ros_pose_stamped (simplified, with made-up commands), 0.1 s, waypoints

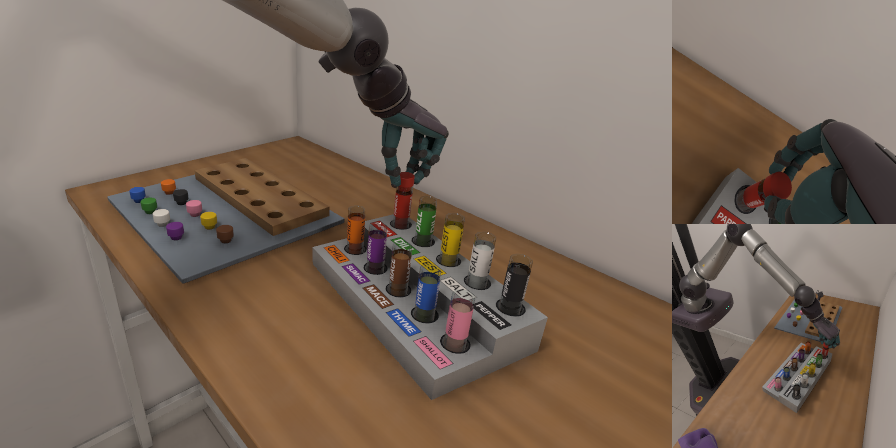R 714 22 141, 1 0 -100, 99 -11 1, 19, tips 16 28 124, 25 61 125, 8 63 125, -10 43 55, -22 42 51. Base. Camera 184 -438 435, 57 67 -48, 77 -64 2
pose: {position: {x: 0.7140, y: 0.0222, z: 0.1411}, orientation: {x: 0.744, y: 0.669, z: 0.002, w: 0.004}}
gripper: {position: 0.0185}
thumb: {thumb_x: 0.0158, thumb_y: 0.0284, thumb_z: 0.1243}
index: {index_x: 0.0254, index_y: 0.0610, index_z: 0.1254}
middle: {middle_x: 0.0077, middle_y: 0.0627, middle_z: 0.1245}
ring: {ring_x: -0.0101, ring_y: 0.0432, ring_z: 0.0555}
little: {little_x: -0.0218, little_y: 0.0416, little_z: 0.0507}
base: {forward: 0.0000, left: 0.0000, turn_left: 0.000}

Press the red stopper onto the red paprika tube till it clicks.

pose: {position: {x: 0.7112, y: 0.0229, z: 0.1254}, orientation: {x: 0.744, y: 0.668, z: -0.001, w: 0.000}}
gripper: {position: 0.0045}
thumb: {thumb_x: 0.0197, thumb_y: 0.0663, thumb_z: 0.1063}
index: {index_x: 0.0203, index_y: 0.0420, index_z: 0.1174}
middle: {middle_x: 0.0057, middle_y: 0.0457, middle_z: 0.1165}
ring: {ring_x: -0.0102, ring_y: 0.0435, ring_z: 0.0553}
little: {little_x: -0.0214, little_y: 0.0415, little_z: 0.0507}
base: {forward: 0.0000, left: 0.0001, turn_left: 0.000}
